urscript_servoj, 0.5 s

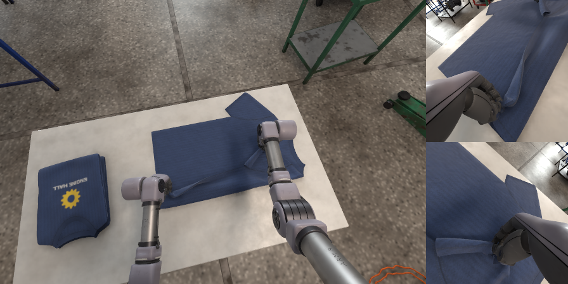R joints 24 -1 56 4 -69 -15, 512 -252 38, -42 -8 -90, 87 24 -43, 0, tips 16 49 120, 22 61 126, 5 57 125, -11 51 122, -29 52 109. L joints -9 -6 97 8 -76 -15, 328 194 34, -41 -7 -91, -88 28 38, 0, tips 16 -50 119, 22 -60 126, 5 -58 126, -11 -52 122, -29 -53 109. Torso joints 627. Base. Camera 216 -2 915, 36 -2 -93, -4 -100 0
servoj([0.4218, -0.0151, 0.9712, 0.0755, -1.2036, -0.2661]) # right
rq_move(255) # right
set_thumb([0.016, 0.049, 0.120]) # right
set_index([0.022, 0.061, 0.126]) # right
set_middle([0.005, 0.057, 0.125]) # right
set_ring([-0.011, 0.051, 0.122]) # right
set_little([-0.029, 0.052, 0.109]) # right
servoj([-0.1650, -0.0975, 1.6889, 0.1363, -1.3252, -0.2558]) # left
rq_move(255) # left
set_thumb([0.016, -0.050, 0.119]) # left
set_index([0.022, -0.060, 0.126]) # left
set_middle([0.005, -0.058, 0.126]) # left
set_ring([-0.011, -0.052, 0.122]) # left
set_little([-0.029, -0.053, 0.109]) # left
set_torso([0.627])
set_base([0.000, 0.000, 0.0000])

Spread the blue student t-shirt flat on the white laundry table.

servoj([0.4253, -0.0170, 0.9498, 0.0726, -1.1737, -0.2668]) # right
set_thumb([0.019, 0.069, 0.109]) # right
set_index([0.020, 0.039, 0.117]) # right
set_middle([0.005, 0.048, 0.121]) # right
set_ring([-0.011, 0.052, 0.122]) # right
set_little([-0.029, 0.054, 0.109]) # right
servoj([-0.1602, -0.0971, 1.6788, 0.1359, -1.3136, -0.2545]) # left
set_thumb([0.019, -0.067, 0.110]) # left
set_index([0.020, -0.040, 0.118]) # left
set_middle([0.005, -0.048, 0.121]) # left
set_ring([-0.011, -0.054, 0.122]) # left
set_little([-0.029, -0.055, 0.109]) # left
